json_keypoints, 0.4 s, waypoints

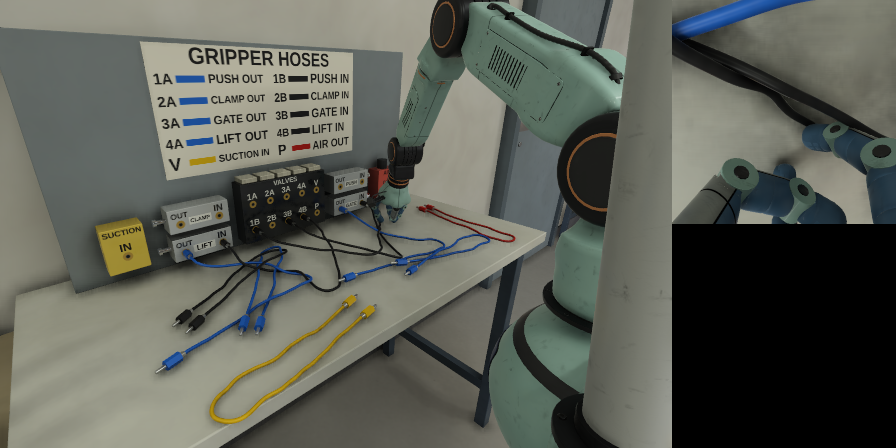R 578 -275 12, 33 -18 -93, 77 -52 38, 33, tips 0 28 102, 19 13 147, -19 12 147. Base. Camera -104 485 413, 72 -58 -37, -63 -77 -1
{"arm": {"points": [538.0, -253.7, 123.6, 557.7, -261.1, 2.5, 598.5, -288.6, 22.4], "thumb": [0.0, 28.0, 101.9], "index": [18.9, 12.6, 146.7], "middle": [-19.5, 11.8, 147.1]}, "base": [0.0, 0.0, 0.000]}

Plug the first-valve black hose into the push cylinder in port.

{"arm": {"points": [516.3, -258.0, 121.4, 535.5, -265.4, 0.2, 576.4, -292.9, 20.0], "thumb": [0.0, 27.9, 101.5], "index": [19.5, 11.7, 146.9], "middle": [-20.6, 10.6, 146.8]}, "base": [-0.3, 0.4, 0.000]}
